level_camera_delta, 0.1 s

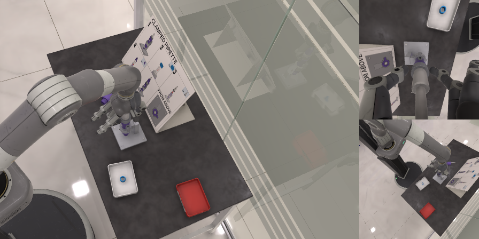R -61 1381 735, 0 100 0, -91 -1 -40, 52, tips 0 -39 175, 30 122 159, 0 37 178, -30 124 157. Camera 1555, 10 88 47, 99 -11 0

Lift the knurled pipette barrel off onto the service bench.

R500500500500501500499t500500500i500503498m500500500r500500500
